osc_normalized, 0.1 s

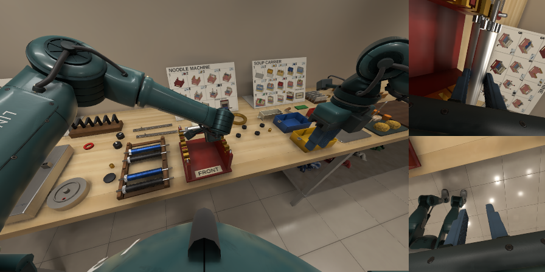R 377 -309 224, -1 1 -100, 26 -96 -1, 32. L 562 -2 138, 73 20 -65, 63 18 76, 24. Base. Head 0 42. Camera 114 0 492, 74 0 -67, 0 -100 0

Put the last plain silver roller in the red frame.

[0.000, 0.000, 0.000, 0.000, 0.000, 0.000, 0.42, 0.001, 0.002, 0.000, 0.005, -0.005, 0.000, 0.99, 0.000, 0.000, 0.000, 0.000, 0.000]
